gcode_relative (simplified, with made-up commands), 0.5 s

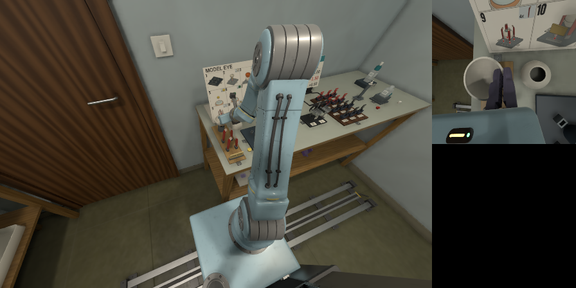R 552 -105 92, 72 12 -68, 16 -99 0, 3. Base. Camera 11 158 601, 59 -22 -78, -35 -94 0

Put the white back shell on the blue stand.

G91 G1 X-27.6 Y-34.4 Z36.4 A-0.2 B0.0 C-4.3 S0.3
